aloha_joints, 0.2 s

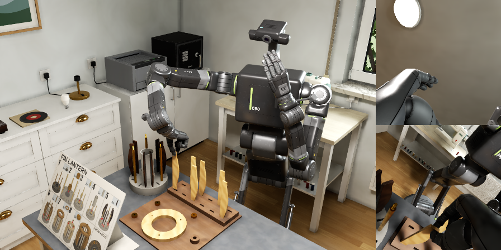R joints 112 47 -125 84 -45 98 49, 393 -302 1065, 0 0 -100, -93 36 0, 0, tips 15 38 124, 16 55 125, 6 44 68, -10 40 61, -21 40 55. L joints 29 -2 -18 136 -60 25 -168, 222 38 1453, -58 -62 53, -65 -4 -76, 96, tips 15 12 123, 21 -106 124, 4 -106 125, -13 -107 122, -28 -104 102. Torso joints 381. Base. Camera 1668 295 1885, -83 -35 -44, -39 92 0
[0.501, -0.030, -0.312, 2.370, -1.052, 0.429, -2.926, 1.00, 0.015, 0.012, 0.123, 0.021, -0.106, 0.124, 0.004, -0.106, 0.125, -0.013, -0.107, 0.122, -0.028, -0.104, 0.102, 1.952, 0.828, -2.173, 1.469, -0.786, 1.719, 0.854, 0.00, 0.015, 0.038, 0.124, 0.016, 0.055, 0.125, 0.006, 0.044, 0.068, -0.010, 0.040, 0.061, -0.021, 0.040, 0.055, 0.381, 0.000, 0.000, 0.000]

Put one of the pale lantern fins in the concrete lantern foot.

[0.501, -0.030, -0.312, 2.369, -1.052, 0.429, -2.926, 1.00, 0.015, 0.012, 0.123, 0.021, -0.106, 0.124, 0.004, -0.106, 0.125, -0.013, -0.107, 0.122, -0.028, -0.104, 0.102, 1.956, 0.825, -2.170, 1.466, -0.781, 1.727, 0.857, 0.00, 0.016, 0.047, 0.121, 0.018, 0.046, 0.122, 0.006, 0.044, 0.066, -0.010, 0.040, 0.058, -0.020, 0.040, 0.054, 0.381, 0.000, 0.000, 0.000]
